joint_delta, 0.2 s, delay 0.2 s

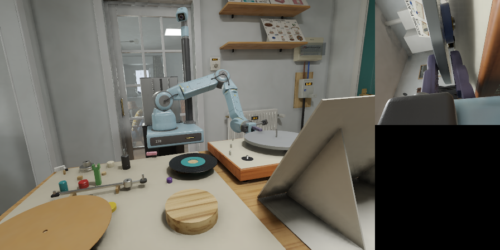R joints -98 69 -36 113 -115 67 -106, 404 420 88, 100 1 0, 0 0 -100, 18. Torso joints 591. Base. Camera 1112 -64 287, -96 19 -19, 20 98 -5

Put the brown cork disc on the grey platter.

R485494504510511507493500
